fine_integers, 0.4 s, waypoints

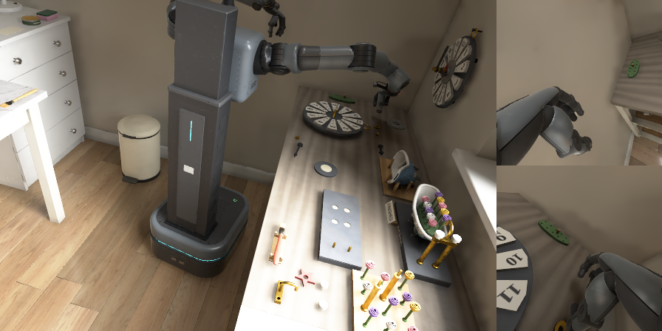R 489 -636 833, -1 -1 -100, 98 18 -1, 31, tips 17 14 110, 27 79 112, 6 44 75, -13 40 66. L 538 -51 1032, 1 -1 -100, -91 42 -1, 41, tips 17 -18 124, 26 -76 124, 6 -75 125, -13 -40 66. Base. Camera -1168 -542 1530, 77 23 -60, 38 -91 15
48933,-63621,83295,20133,24085,-208,3056,1683,1423,11000,2682,7885,11211,560,4373,7518,-1313,4042,6624,53775,-5084,103232,-16886,26471,-119,4113,1680,-1789,12356,2616,-7565,12433,560,-7539,12475,-1312,-4042,6645,0,0,0

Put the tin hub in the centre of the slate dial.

51682,-71242,83363,26784,16142,-164,2390,1791,1947,10958,2669,7433,11095,560,4373,7418,-1313,4043,6509,53793,-5087,103222,-16890,26455,-141,4102,1711,-1732,12354,2571,-7486,12429,560,-7544,12471,-1329,-3995,6607,-3,0,1
